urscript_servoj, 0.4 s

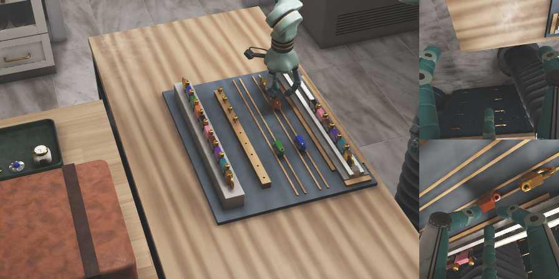R joints 90 78 -99 111 -123 98 -5, 394 -445 952, 0 0 -100, -99 -13 0, 27, tips 0 -21 146, 19 11 146, -19 11 146. L joints 112 30 -92 87 -115 124 -74, 519 153 1175, 0 0 -100, 0 -100 0, 142, tips 0 82 147, 71 -41 147, -71 -41 147. Torso joints 410. Base. Camera 1487 592 2136, -46 -57 -67, -77 64 -2
servoj([1.5728, 1.3686, -1.7206, 1.9404, -2.1523, 1.7184, -0.0840]) # right
rq_move(206) # right
set_thumb([0.000, -0.021, 0.146]) # right
set_index([0.019, 0.011, 0.146]) # right
set_middle([-0.019, 0.011, 0.146]) # right
servoj([1.9524, 0.5200, -1.6046, 1.5224, -1.9998, 2.1607, -1.2989]) # left
rq_move(0) # left
set_thumb([0.000, 0.082, 0.147]) # left
set_index([0.071, -0.041, 0.147]) # left
set_middle([-0.071, -0.041, 0.147]) # left
set_torso([0.410])
set_base([0.000, 0.000, 0.0000])

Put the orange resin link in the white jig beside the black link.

servoj([1.5165, 1.3535, -1.7285, 1.8770, -2.1402, 1.6399, -0.0854]) # right
set_thumb([0.000, -0.022, 0.146]) # right
set_base([0.000, 0.000, -0.0002])
